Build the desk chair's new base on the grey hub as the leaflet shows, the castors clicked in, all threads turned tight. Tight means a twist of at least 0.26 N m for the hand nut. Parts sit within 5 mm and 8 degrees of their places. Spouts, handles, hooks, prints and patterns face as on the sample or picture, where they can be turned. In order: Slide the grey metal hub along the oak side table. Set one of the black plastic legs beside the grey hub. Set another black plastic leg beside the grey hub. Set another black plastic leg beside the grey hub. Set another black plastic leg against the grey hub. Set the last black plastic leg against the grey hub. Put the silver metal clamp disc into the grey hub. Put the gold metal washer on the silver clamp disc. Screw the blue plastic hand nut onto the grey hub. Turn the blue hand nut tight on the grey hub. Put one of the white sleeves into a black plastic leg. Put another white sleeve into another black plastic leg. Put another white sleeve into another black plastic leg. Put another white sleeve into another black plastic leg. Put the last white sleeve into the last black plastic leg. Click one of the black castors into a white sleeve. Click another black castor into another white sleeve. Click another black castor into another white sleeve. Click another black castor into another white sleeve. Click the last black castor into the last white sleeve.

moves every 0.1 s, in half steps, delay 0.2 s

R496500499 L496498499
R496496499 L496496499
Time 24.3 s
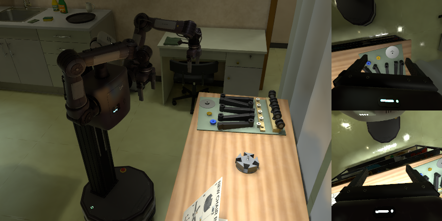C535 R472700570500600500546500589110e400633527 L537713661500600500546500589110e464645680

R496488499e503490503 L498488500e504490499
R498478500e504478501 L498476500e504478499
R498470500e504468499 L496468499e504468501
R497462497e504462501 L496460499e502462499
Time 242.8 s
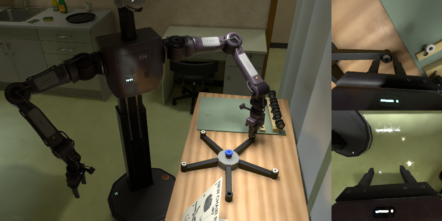C535 R387786492500600500485500401075e342660515 L612771568499600500574501567037e581655618

L524474551495472495500
L531480565494466492500
L534490572494466490500
Re505502497 L536494571494466490500e480494540
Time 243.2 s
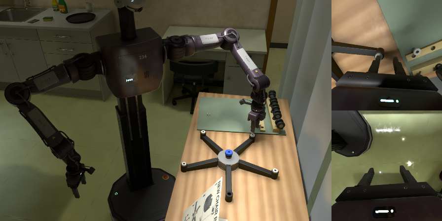C535 R387786492500600500485500401075e342660515 L617766578504600497560500580037e578652628

L535494566496466491500
L530496555496472493500
L521500548498478493500
L513498530499484496500
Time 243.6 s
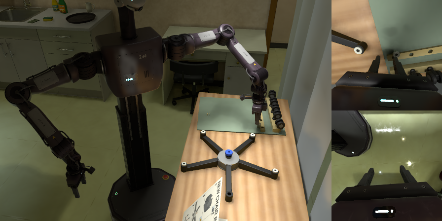C535 R387786492500600500485500401075e342660515 L625765592511599495539500592037e574650636

L508498518500492498500
L502498509500496498500
L499498504
hold
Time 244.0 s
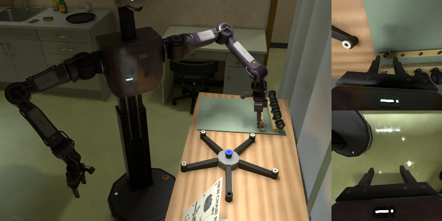C535 R387786492500600500485500401075e342660515 L627765596514599496531500595037e573650637

hold
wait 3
L498508501
L500518500498502501500
L502530500
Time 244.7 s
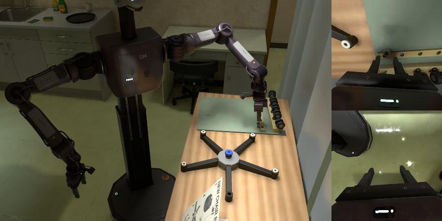C535 R387786492500600500485500401075e342660515 L627766596514599496531499595037e573650637

L504536499
L502532499
L502520500
L500508502
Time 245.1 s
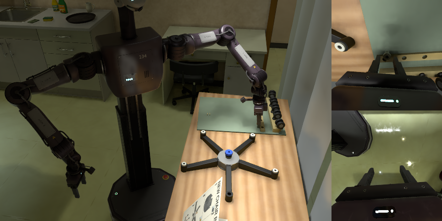C535 R387786492500600500485500401075e342660515 L628773596513599495532500595037e576652632

L498500501
hold
L498498500500500500463
hold
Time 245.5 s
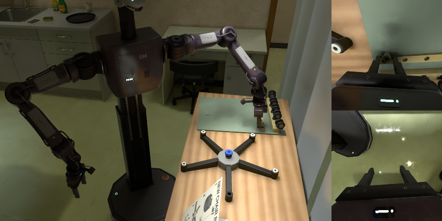C535 R387786492500600500485500401075e342660515 L629774596513599495531501595037e576652631

hold
hold
hold
hold
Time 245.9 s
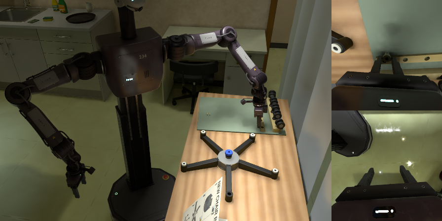C535 R387786492500600500485500401075e342660515 L629774596513599495531500595024e576652631

hold
L498498501
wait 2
L498484501
L497468497
L487456478500504500500
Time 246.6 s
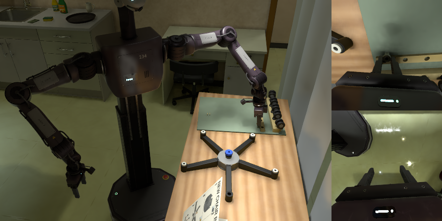C535 R387786492500600500485500401075e342660515 L629773596513599495532500595023e576652632

L473452452500512500500
L462456429500516500500
L456466413500516500500
L453472406500518500500
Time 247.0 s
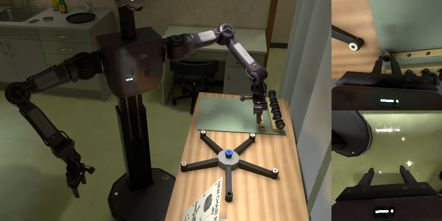C535 R387786492500600500485500401075e342660515 L624764586513599494538501592023e574650635

L454474404500518500500
L451478405500518500500
L451482405500518500500
L451488405500518500500
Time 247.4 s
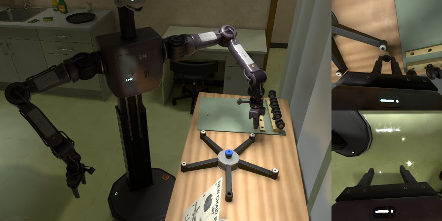C535 R387786492500600500485500401075e342660515 L613758565512599493551500586023e577652628

L452490404500518500500
L450494403500518500500
L452498404500518500500
L451500405500518500500e515506415
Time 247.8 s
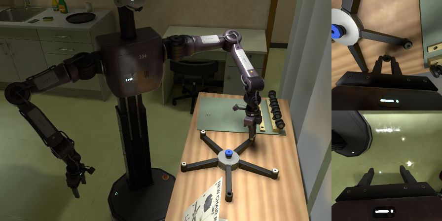C535 R387786492500600500485500401075e342660515 L603756544511599491562500578023e582654615

L451498405500518500500e510502412
L454496404498516500500
L451500405500518500500
L452500404500518500500
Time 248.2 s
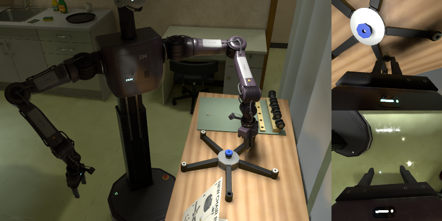C535 R387786492500600500485500401075e342660515 L592757523510599490572500570023e583655597

L451500405500518500500
L451500405500518500500
L451502405498518500500e470506404
L451506405498518500500
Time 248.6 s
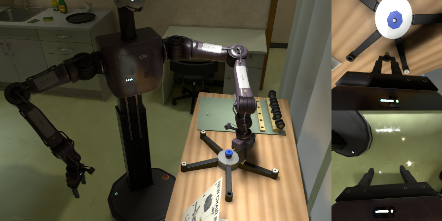C535 R387786492500600500485500401075e342660515 L582757501508599489581500559023e580658577

L453510406498518500500
L456518411500516500500
L459520416500516500500
L465520432498514500500
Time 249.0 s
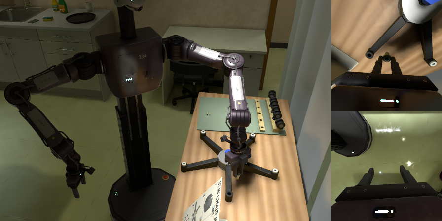C535 R387786492500600500485500401075e342660515 L571760480506599488588500548023e570661556

L472518448498512500500
L482510467498508500500
L490506481
L498502493500502500500
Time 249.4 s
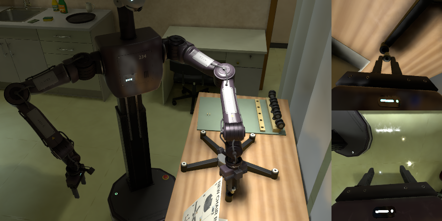C535 R387786492500600500485500401075e342660515 L564764467505599487592500539023e559664545

hold
hold
hold
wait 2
L502500507
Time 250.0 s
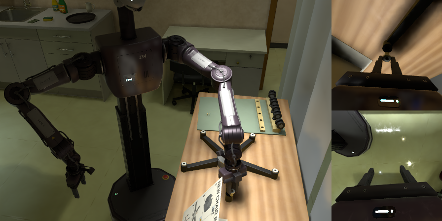C535 R387786492500600500485500401075e342660515 L564764466505599487592500539023e558665543

L504500507
hold
hold
hold
hold
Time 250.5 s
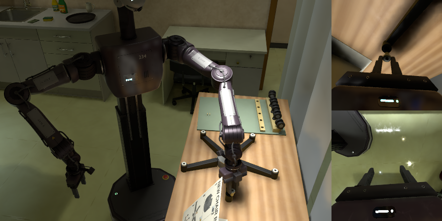C535 R387786492500600500485500401075e342660515 L564764466505599487592500539023e558665543

hold
L495498513
L488498522500498502500
L491500520
L495504513501500502500
L497508505
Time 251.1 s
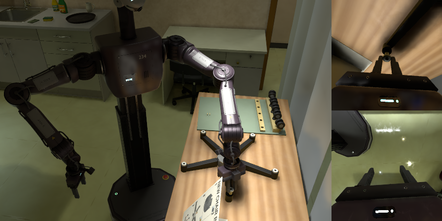C535 R387786492500600500485500401075e342660515 L563764469505599487592501540023e561665546

L498514501
L500520502
L501522504e488508491
L500526506
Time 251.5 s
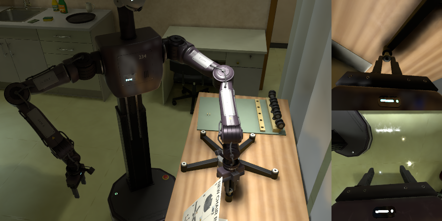C535 R387786492500600500485500401075e342660515 L562767469504599488592501539023e560666545

L501528504
L501528504
L501528504
L501526504
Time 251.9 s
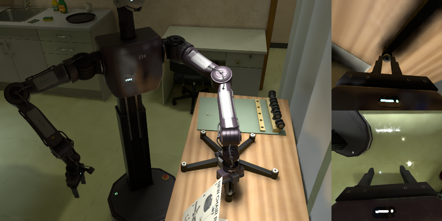C535 R387786492500600500485500401075e342660515 L562770469504599488592501539023e558667544

L500524506
L500528506
L500532506500500500500
hold
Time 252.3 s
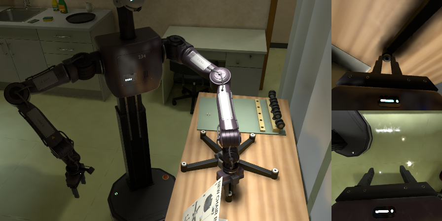C535 R387786493500600500485500401075e342660515 L562771469505599487592501539023e557669544

hold
L500516506
L500504506502500500514
L500500506
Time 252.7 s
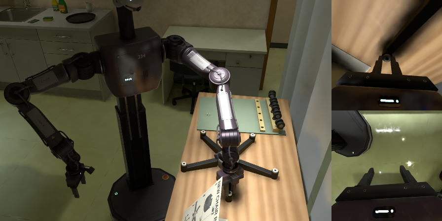C535 R387786492500600500485500401075e342661515 L562771469505599487592501539023e558669544

hold
hold
hold
hold
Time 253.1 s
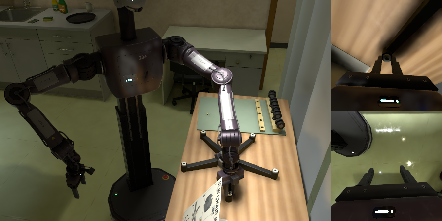C535 R387786492500600500485500401075e342660515 L562772469505599488592501539037e558668545

hold
L501498502
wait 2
L502484507500500500514
L508472516500496500500
L526468544498490500500
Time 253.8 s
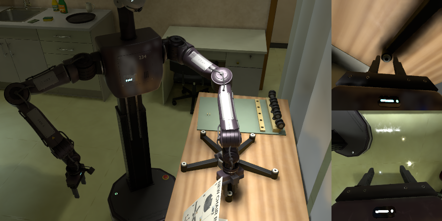C535 R387786492500600500485500401075e342660515 L562771470505599488592500539037e559667545

L544470571498486500500
L556474588500482502500e559476577
L559478593500480502500e551478575
L559482593500482500500e544482581
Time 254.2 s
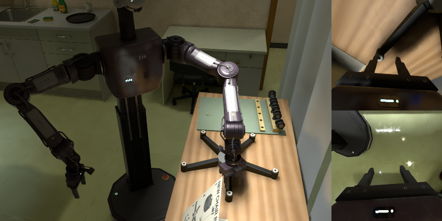C535 R387786492500600500485500401075e342660515 L570765480506599488588500547051e571663558

L557482593500482500500e537488583
L557482593500480500500e530484580
L559482593500480500500
L559480593500480500500
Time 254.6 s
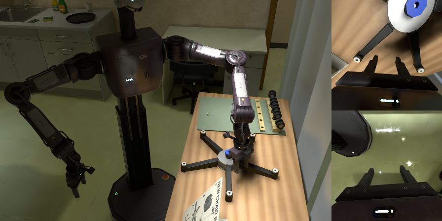C535 R387786492500600500485500401075e342660515 L583761500508599488580501559051e580658578

L559480593500482500500
L559482593500482500500
L557484593500480498500
L557486593500480498500
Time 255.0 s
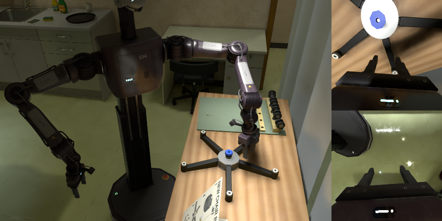C535 R387786492500600500485500401075e342660515 L596756520509599489571501570051e583656597

L559488593500482500500
L559492595500482500500
L559494593500480500500
L559496593500480500500
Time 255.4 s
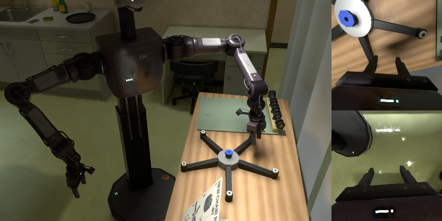C535 R387786492500600500485500401075e342660515 L610754540511599491560501580051e582654614

L559498593500480498500
L559500595500480498500
L557500593500482500500
L557502593500482500500
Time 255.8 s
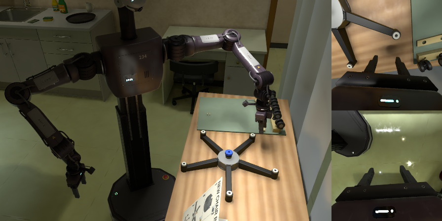C535 R387786492500600500485500401075e342660515 L623753560513599493547500588051e579652624

L559504595500480498500
L559504595500480498500
L557502593500482498500
L556502590500482498500
